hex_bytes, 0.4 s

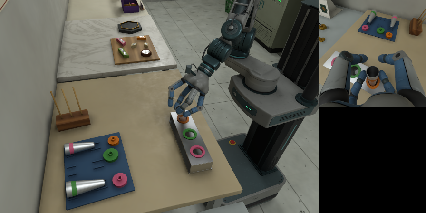R 83 599 661, -56 69 -46, -6 51 86, 50, tips 0 -33 156, 33 0 156, 0 36 157, -37 0 157. Base. Camera 735, 1 67 74, 100 -2 0

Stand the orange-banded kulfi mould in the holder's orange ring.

71D8E67FF800800800B64800800800800800800800800800800800800800800800
